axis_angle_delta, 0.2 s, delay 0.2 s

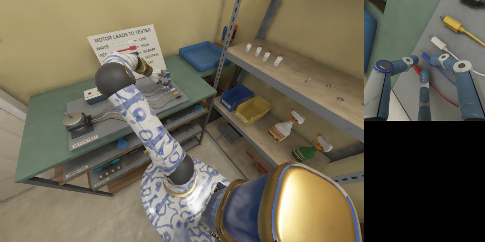R 441 -393 57, -27 -60 -75, 30 69 -66, 25, tips 0 -20 146, 18 10 147, -18 10 147. Camera -18 91 551, 34 -48 -81, -82 -58 0

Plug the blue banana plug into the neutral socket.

position: -0.5 -1.1 -1.9; rotation: -0.48 -0.28 0.83 0.4; thumb: 0.0 0.0 0.0; index: 0.0 0.0 0.0; middle: 0.0 0.0 0.0
